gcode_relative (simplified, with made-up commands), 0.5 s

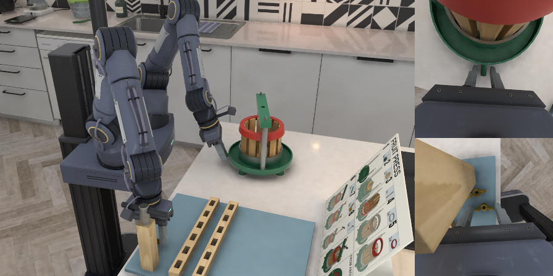R 305 -502 32, 0 0 -100, -99 11 0, 50. L 404 -56 33, 37 7 -93, 20 -98 1, 28. Base. Camera 643 -1261 789, -21 85 -49, 97 23 -1

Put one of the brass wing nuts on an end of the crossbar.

T1 G91 G1 X0.7 Y0.5 Z-1.3 A0.1 B0.1 C0.0 S10.4
T2 G91 G1 X-0.7 Y0.1 Z0.2 A0.0 B0.0 C0.0 S3.1
